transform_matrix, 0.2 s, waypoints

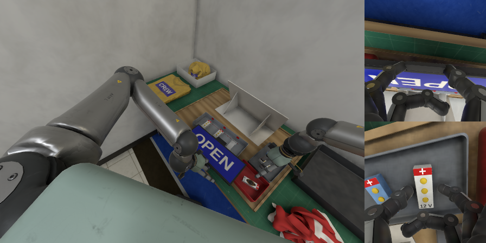R 471 -321 34, 0 0 -100, -70 72 0, 37, tips 0 -28 145, 23 104 128, 0 26 147, -23 -22 97. L 366 8 72, 43 -30 -85, 53 85 -3, 56, tips 0 37 145, 23 -104 128, 0 -36 148, -23 22 97. Base. Camera 134 30 665, 58 19 -80, 31 -95 0
right matrix: -0.715 -0.699 -0.002 0.471 -0.699 0.715 0.003 -0.321 -0.001 0.003 -1.000 0.034; gripper: 0.037; thumb: 0.000 -0.028 0.145; index: 0.023 0.104 0.128; middle: 0.000 0.026 0.147; ring: -0.023 -0.022 0.097
left matrix: -0.733 0.528 0.428 0.366 0.436 0.848 -0.301 0.008 -0.522 -0.034 -0.852 0.072; gripper: 0.056; thumb: 0.000 0.037 0.145; index: 0.023 -0.104 0.128; middle: 0.000 -0.036 0.148; ring: -0.023 0.022 0.097
base: 0.000 0.000 0.000

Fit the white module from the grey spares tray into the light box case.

right gripper: 0.021; thumb: 0.000 -0.020 0.145; index: 0.023 0.105 0.127; middle: 0.000 0.018 0.147
left matrix: -0.734 0.528 0.428 0.366 0.435 0.849 -0.300 0.009 -0.522 -0.034 -0.852 0.073; gripper: 0.041; thumb: 0.000 0.032 0.145; index: 0.023 -0.103 0.128; middle: 0.001 -0.027 0.147; ring: -0.023 0.021 0.098
